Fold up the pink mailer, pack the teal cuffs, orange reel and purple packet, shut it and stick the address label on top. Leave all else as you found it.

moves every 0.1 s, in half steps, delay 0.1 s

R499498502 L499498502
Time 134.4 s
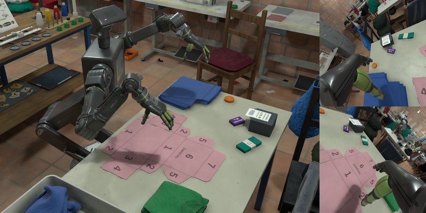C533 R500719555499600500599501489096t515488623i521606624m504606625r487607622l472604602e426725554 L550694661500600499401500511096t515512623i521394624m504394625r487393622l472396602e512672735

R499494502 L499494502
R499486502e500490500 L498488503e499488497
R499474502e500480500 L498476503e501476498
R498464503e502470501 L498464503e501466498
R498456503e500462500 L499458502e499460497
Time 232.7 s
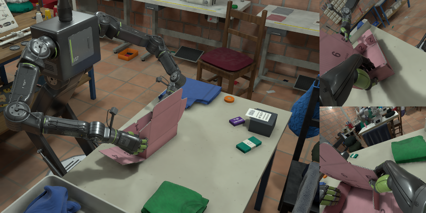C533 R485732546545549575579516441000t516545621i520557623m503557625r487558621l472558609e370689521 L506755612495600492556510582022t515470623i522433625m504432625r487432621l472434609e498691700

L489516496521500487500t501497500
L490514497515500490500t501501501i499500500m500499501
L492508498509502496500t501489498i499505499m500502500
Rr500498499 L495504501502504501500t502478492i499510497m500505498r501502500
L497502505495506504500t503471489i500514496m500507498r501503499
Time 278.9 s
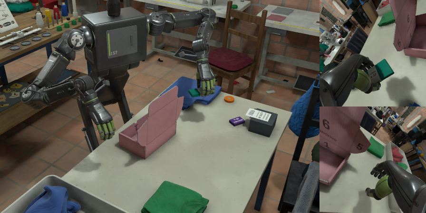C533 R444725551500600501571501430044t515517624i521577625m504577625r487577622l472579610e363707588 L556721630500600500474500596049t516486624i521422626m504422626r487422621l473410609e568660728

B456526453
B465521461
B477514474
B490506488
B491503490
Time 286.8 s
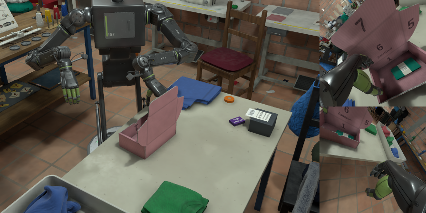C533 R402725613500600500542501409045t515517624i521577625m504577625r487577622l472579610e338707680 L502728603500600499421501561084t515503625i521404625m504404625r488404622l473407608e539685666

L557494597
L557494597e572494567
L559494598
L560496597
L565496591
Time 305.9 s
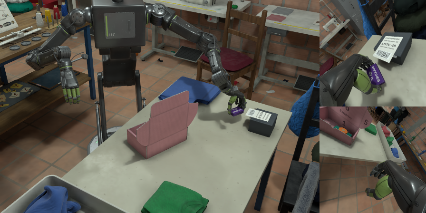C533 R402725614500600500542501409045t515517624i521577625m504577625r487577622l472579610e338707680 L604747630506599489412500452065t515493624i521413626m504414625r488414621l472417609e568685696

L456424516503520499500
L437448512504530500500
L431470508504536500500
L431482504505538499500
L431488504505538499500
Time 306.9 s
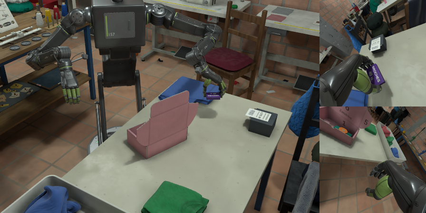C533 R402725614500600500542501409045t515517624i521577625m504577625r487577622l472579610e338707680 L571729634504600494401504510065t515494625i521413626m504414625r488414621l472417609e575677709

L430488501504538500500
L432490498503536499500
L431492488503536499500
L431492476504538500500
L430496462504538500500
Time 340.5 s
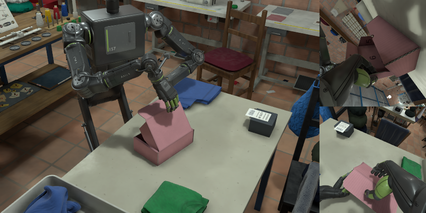C533 R511710583494592538580528447055t515512624i521581626m504582626r488582621l472584609e423685575 L525734598574505433567507574000t514466624i521453623m504451623r488449621l472440609e553711703

R477532508487500486500 Lt501504499i500494500m500495500r500496500l500494500
R487518506492498491500 L496498502t501506499i500488501m500489501r500492500l500494500
R493508505 L496498502t501504500i500489502m500490502r500492500l500498500
Rt499500500 Lt501500501i500492502m500493502r500492501
L497496501l500500501
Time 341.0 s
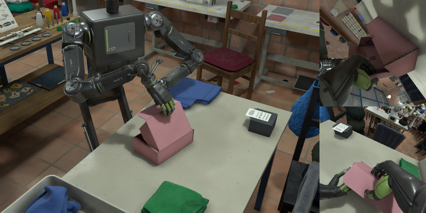C533 R508716585502595531582516445055t516511624i521581626m504582626r488582621l472584609e414692575 L524734598574505432567507574018t515472624i521440625m504439624r488440621l473434609e553711704

R497500501 Lt500498500i500498500
Lm500499500r500499500
L495498504t500502500i500496500m500496500r500497500l499497500
L482504520
L465512537l499497500
L465514553r500499500l500499500
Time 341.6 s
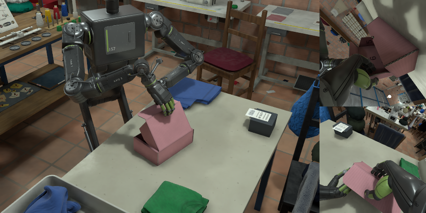C533 R508716585502595531582517446055t516511624i521581626m504582626r488582621l472584609e414692575 L523735600574505433567507574022t515472624i521434625m504434625r487434622l472431609e552712704

Rt498500500 L478510566t500504500i500497500m500497500r500496500l500497500
L509498577502498501500
L539486580505498503500t500505500i500495500m500495500r500495500l500496500e537440560
L554480559512496511500t500511500i500489500m500489500r500490500l500490500
L556478535519494520500r500491500
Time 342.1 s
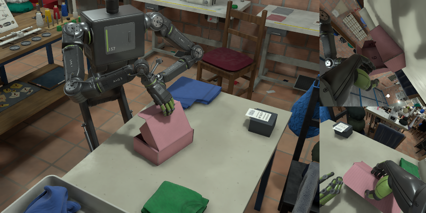C533 R508716585502595531582517446056t514511624i521582626m504583626r488582621l472584609e414692575 L522736618574508433567507574030t515476624i521430625m504430625r487429622l472427610e554707717

L548478514523494525500
L542480503524494526500
Rt500501501 L539480500526494527500
L539480500526494527500
Rt500502500 L540482498526492527500
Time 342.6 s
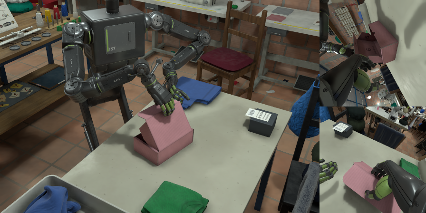C533 R508716585502595531582517446056t514511625i521582626m504583626r488582621l472584609e414692575 L536732622572537442561505579050t515486624i521421625m504421625r487421622l472419610e563690723

L537486496523492527500t500506500i500494500m500494500r500494500l500494500
L534488489521492531500t500512500i500488500m500487500r500487500l500488498
L531494483519492532500t500511500m500489500
Rt501501500 L528498475517490531500
L524504470516490532500l500499500
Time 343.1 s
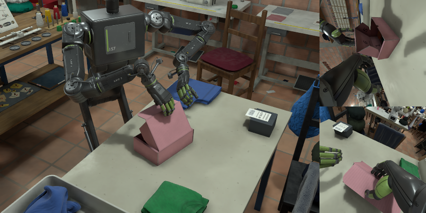C533 R508716585502595531582517446055t514512625i521582626m504583626r488582621l472584609e414691575 L546730620562566458554503584070t515496625i521410626m504410625r487410622l472408608e568678723

L521506464512488535500
L517508462511488534500l500499500
Rt501501499 L517508462511488534500
L517510462511488534500
L518510460512488535500
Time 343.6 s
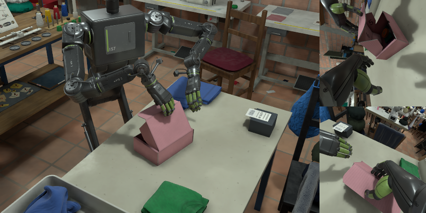C533 R508716584502595531582517446055t515512624i521582626m504583626r488582621l472584609e414691575 L552733611542587473543508590074t515498625i521409625m504408625r487408622l472406608e570678715

L518510460512488535500
L520510461511488534500
L517512459510488531500
L505518447510488531500e498512439
Rt500501501 L490526437509490528500
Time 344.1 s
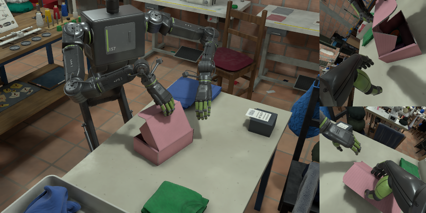C533 R508716584502595531582517446055t516512624i521582626m504583626r488582621l472584609e414692575 L556737601514598486530509595074t515498625i521409625m504408625r487408622l473407608e570680703

L469532429504494516500
Rt499500501 L450538430501498505500
L444536445
Rt499500500 L448532458
L453528473
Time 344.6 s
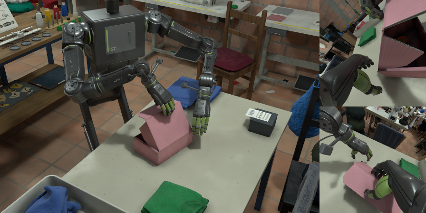C533 R508716584502595531582517446055t516512625i521582626m504583626r488582621l472584609e414692575 L548746583501600491524508597074t515498625i521409625m504408625r487408622l473407608e566687684

L460522486
L473514494
hold
hold
hold
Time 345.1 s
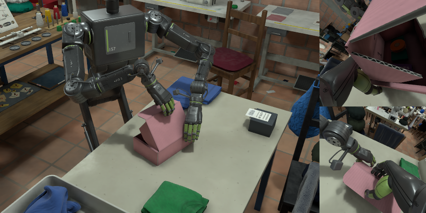C533 R508716584502595531582517446055t515512625i521582626m504583626r488582621l472584609e414692575 L540752579501600491524509597074t515498625i521409625m504408625r487408622l473407608e563691679

hold
hold
R498500499t500500499
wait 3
R497506501494500494500 L491498504
R497516501487502486500 L485498505
R497526498481502480500 L488498505
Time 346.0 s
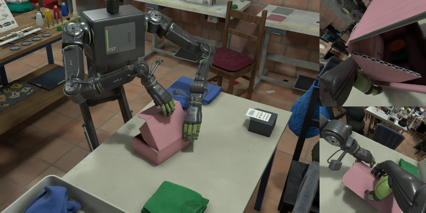C533 R508718584504596529583513445057t515510624i521582626m504583626r488582621l472584609e413692576 L539752579501600491524509597074t515498624i521409625m504408625r487408622l473407608e563691679

R498532496478502478500t500503501m500499500r500499500l500499500
R499534497480500479500t500508500i500497499m500498499
R500534496481500480500t500510500i500496499r500494500l500495500
R500534496483500481500l500495500 Lt501500499
R502534497482500483500m500499500
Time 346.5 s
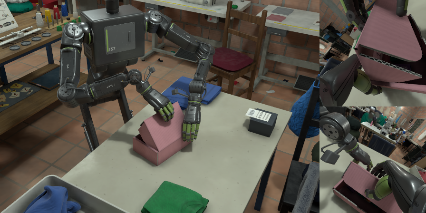C533 R509726583522597512582488444050t516514624i521578625m504581625r488579621l472581609e405700579 L538752580501600490524509597074t515498624i521409625m504408625r487408622l473407608e563692679

R502534497482500483500
R500534500482500483500
R496534502484500484500 Lt501500501
R493532505487500486500t499506500i500496500m500497500l500497500 Lt500500501
R493530505492500491500
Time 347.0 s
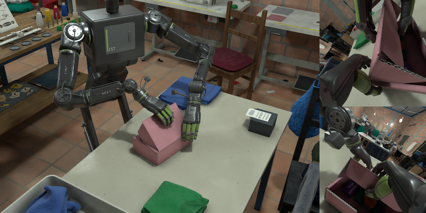C533 R510733582537593498579467448048t516516624i521579625m504580625r488576621l472578609e398709585 L538752580501600490524509597075t516499624i521409625m504408625r487408622l473407608e562692679

R493526505i500495500r500499500e488510509 L499498502500502500500
R493522505505500507500
R492520507513500514500
R489516507514502515500t500506499i500498500
R488512509514502515500
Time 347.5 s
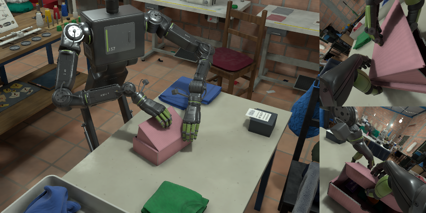C533 R508737584536593499579469447047t515516625i521576625m504579625r488576621l472576609e396710586 L538752580501600491525509596075t515498624i521409625m504408625r487408622l473407608e563692679

R492508507
Rr500499500
R495508504504500505500
hold
R495508504 L497498501
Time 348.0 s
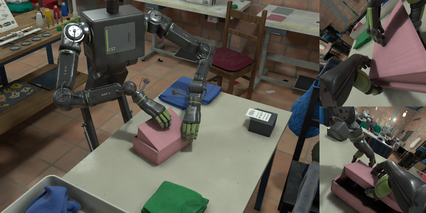C533 R507738584531595503580475446049t515516624i521578625m504582625r488579622l472576609e397709585 L538752580501600490525509596075t515498624i521409625m504408625r487408622l473407608e563692679

R494508503504500505500r500499500
R490508506507500511500t500502500i499500500m500497500r500501500l500503501
R484506507511502520500t500495500i500505500m500502500r500505500l500508501
R479504509516504528500t500491500i500508500m500504500r500507500l501510500
R476504509516504532500t499493500i500507500r500506500l500510499
R474504508516504532500i500505500r500503500
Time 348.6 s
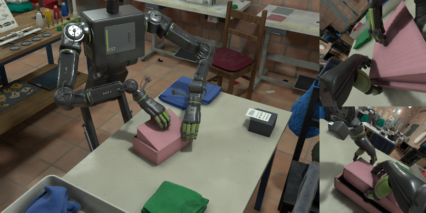C533 R505738586521597508582487444063t516508625i521584625m505589625r488586622l472584610e399707583 L538752580501600491525509596075t515498624i521409625m504408625r487408622l473407608e563692679

R476502509515504530500i500502500
R479504509512504523500t500501500m499496501
R483506509509502517500i500499500m499498501r500499500
R485512510t500501500m499499501r500500499
R485514510503500506500t500499500i500501500r500501500l500501500
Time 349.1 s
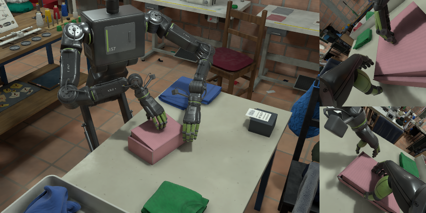C533 R500738588501598517581509442069t515505625i521588625m505591625r488589622l472590609e404703581 L538752580501600491525509596075t515498624i521409625m504408625r487408622l473407608e563692679

R485516510l500502499
R487516511m500497500
R489512507m500496500
hold
Rm500496500
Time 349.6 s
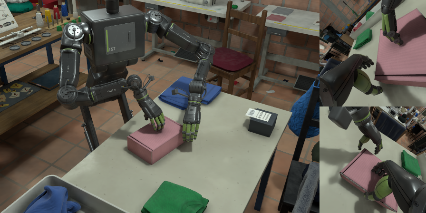C533 R497741590498598519580513442070t515505625i521589625m504592625r487590622l473589609e403704581 L538752580501600491525509596075t515498624i521409625m504408625r487408622l473407608e563692679

R496504502m500496500
Rm500496500
R496508502m500496500
R495510504
R495508504
R496504502m499497501
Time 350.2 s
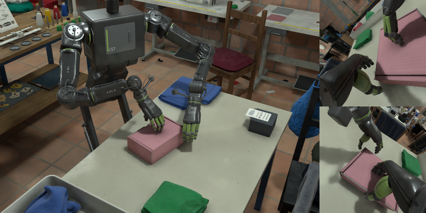C533 R497742590498598519580513442069t515505625i521589625m504589624r487590622l473588609e403705582 L538752580501600491525509596075t515498624i521409625m504408625r487408622l473407608e563692679

hold
hold
Rm500499501
R496504502
R496508502m500500501
R496510502
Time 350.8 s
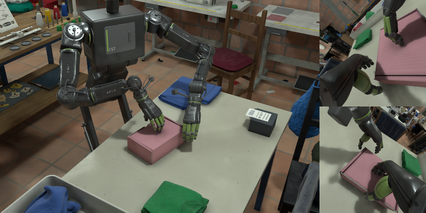C533 R497743590498598519580513442068t515505625i521589625m504587625r487590622l473588609e403705582 L538752580501600491525509596075t515498624i521409625m504408625r487408622l473407608e563692679

Rm500501501
hold
Rm500502501
hold
R495500501m500503501 L497490505500498500500
R496478502m500504501 L495468516
R493448500502502501500e506474482 L497446529500498500500
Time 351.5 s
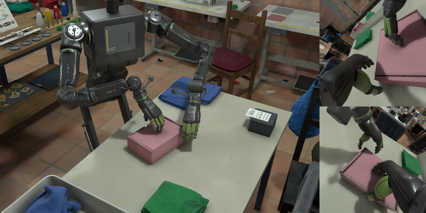C533 R497742590497598519580513442069t515505625i521589625m504589626r487590622l473589609e403705582 L538750580501600491524509597074t515498624i521409625m504408625r487408622l473407608e563692679

R487420495m500501500 L507424541500498500500e525462537
R468420484497502501500t500509500i500490500m500490499r500491500l500493500 L518416549498496499500e529450549
R442444469496504500500t500511500i500487500m500489499r500488500l500490500 L533420556495490497500e526456563
R418472455493506500500t500511500i500488500m500488500r500488500 L544440555490484497500t500491500i500509500m500510500r500509500l500509502e516472572
R409486450491506499500t500510500i500489500m500488500r500488500l499491499 L549470547484478495500t500488500i500512500m500512500r500511500l500512502e508484574
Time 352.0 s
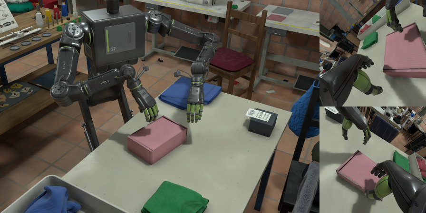C533 R490727586498599517579512440055t515511625i521580625m504582625r488582622l473581610e398697577 L542733591503599488520511597074t515498624i521409625m504408625r487408622l473407608e569682691

R409490450491506499500t500510500i500495500m500490500r500495500l500496500 L551496539481474493500t500489500i500512500m500512500r500511500l500512500
R410494448491506499500t500503500i500496500m500495500r500495500l500495500 L552508534479470493500t500490500i500512500m500512500r500512500
R412494449491506499500t500504500i500498500m500498500 L552510534479470493500t500490500i500511500m500511500r500512500l499508499
R411494451491508499500t500503499i500497500m500499500 L552508534479470493500t500491500i500506500m500505500r500506500l500505500
R412492449491508499500t500502500i500499500 L553508535479470493500t500497500i500503500m500503500r500504500l500505500
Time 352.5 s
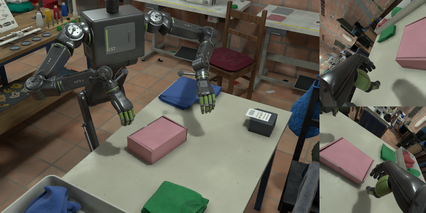C533 R466725572499600509575506434033t515522625i521570625m504570625r488571622l473573609e372691579 L557730601513595473497528596039t515482625i521428626m504428625r487426622l473423609e569681710

R413492450491506499500 L552508534479470493500t500497500
R419494456491506499500 L553510535477470492500t500497499i500503499m500502500
R437494466493504500500 L554510534477470492500t499498500i500501500m500501500
R460496477496502500500 L554508534479470493500
R481498489 L554508534479470493500i500499500
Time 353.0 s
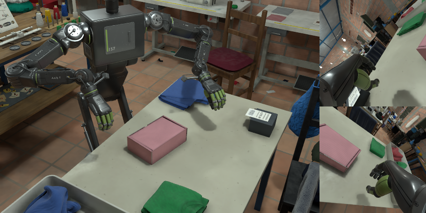C533 R444723559500600500571500430030t515524625i521569625m504570625r488570622l473572609e351681587 L573733610530586459473549583029t515476624i521432625m504431625r487430622l473428609e566684723

L553510533479470493500e486516520
L553510533477470492500e488518514
L553508533477470492500
L552510534479470493500
L553508533479470493500
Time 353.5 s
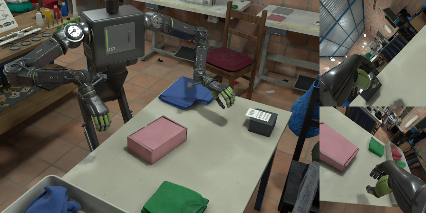C533 R443724558500600500571500430030t515524625i521569625m504570625r488570622l473572609e349679588 L587735618546576454458565564030t515476625i521431625m504431625r487430622l473428609e562689728

L553510533479470493500
L551510532479470493500
L552508530479470493500
L545508526482472492500
L535506523485478494500
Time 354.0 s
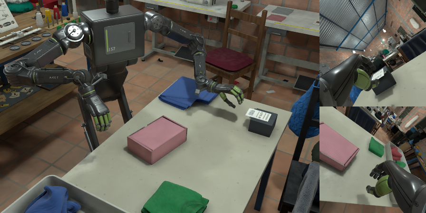C533 R443723558500600500571500430030t515524625i521569625m504570625r488570622l473572609e349679588 L604738627565561455449579534030t515476625i521431625m504431625r487430622l473428609e557698728

L523502516490486497500
L511500509
L501498503498498499500
hold
hold
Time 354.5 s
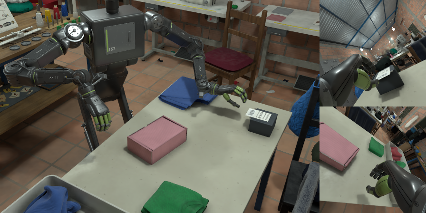C533 R443724558500600500571500430030t515524625i521569625m504570625r488570622l473572609e349679588 L608738630570557457448582524030t515476625i521431625m504431625r487430622l473428609e554703727

L504516493500498500500e497510485
L509532484
L515534481500498500500
L519526483500496500500t500496500i500504500m500504500r500504500l500504500
L521514487t501495499i500501500m500501500
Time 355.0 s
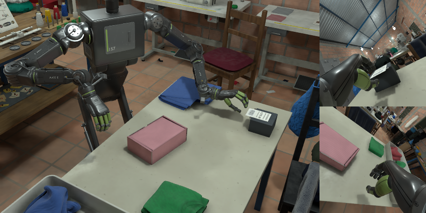C533 R443724558500600500571500430030t515524625i521569625m504570625r488570622l473572609e349679588 L611745627571557459447582523029t515476625i521431625m504431625r487430622l473428609e553707722

L523506488t500497500i500503500m500503500
L523500488t500495499m500501500
L520498489t500500501
L513498494t500496499i500501500m500501500
Lt500502500
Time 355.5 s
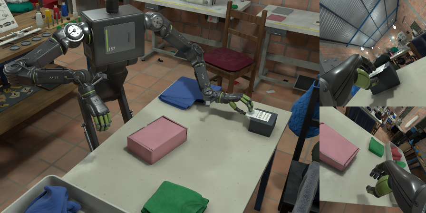C533 R443724558500600500571500430030t515524625i521569625m504570625r488570622l473572609e349679588 L617746623571557459447582522021t515471624i521435625m504434625r487434622l473432609e552709716

L499496502
Lt500497500i500504500m500505500r500506500l500505500
Lt500496500
Li500504500m500505500r500506500l500505500
Lt500497500i500504500m500505500r500506500l500505500
Lt500497500i500504500m500505500r500506500l500504500
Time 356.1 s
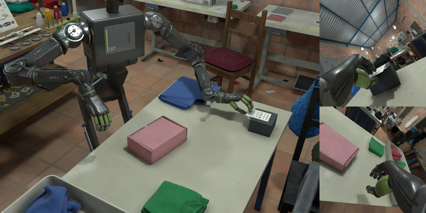C533 R443724558500600500571500430030t515524625i521569625m504570625r488570622l473572609e349679588 L618746623571557459447582522013t515467624i521439625m504440625r487440622l473437609e552709716

Lt500497500i500504500m500505500r500506499l500505500
Lt500496500i500505500m500505500r500505499l500504500
Lt500496500i500505500m500505500l500505500
Lt500501500i500505500m500500499r500501500l500505500
Lt500496499i500501500m500502499l500506500
